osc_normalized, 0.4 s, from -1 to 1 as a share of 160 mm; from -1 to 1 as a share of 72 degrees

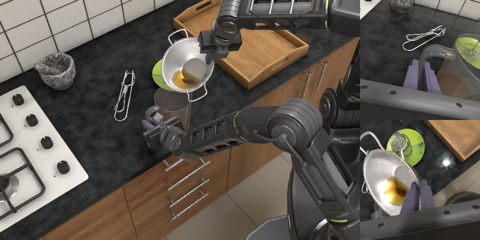R 442 -329 251, 21 -35 -91, -94 -32 -9, 7. L 626 -198 78, 58 -65 -50, -74 -67 2, 10. Camera 373 589 1115, 12 -61 -78, -99 -15 -3

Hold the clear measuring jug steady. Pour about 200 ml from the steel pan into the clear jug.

[0.000, 0.000, 0.000, 0.000, 0.000, 0.000, 1.00, 0.000, 0.000, 0.000, 0.000, 0.000, 0.000, 1.00]
